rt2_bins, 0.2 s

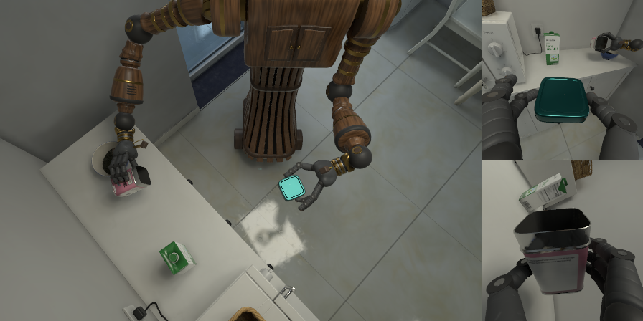R 534 -585 145, 98 17 -6, 11 -29 95, 68, tips 0 -49 145, 23 36 147, 0 37 147, -23 37 147. L 568 14 215, 35 -87 -35, -93 -37 0, 74, tips 0 46 145, 23 -77 145, 0 -46 146, -23 -77 145. Camera 828 -159 1249, -32 -1 -95, -2 100 0

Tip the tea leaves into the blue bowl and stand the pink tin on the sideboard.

0 134 140 124 156 137 132 149 128 128 128 128 128 128 128 128 128 128 128 128 128 129 128 128 128 128 135 128 128 128 128 128 128 128 128 128 128 128 128
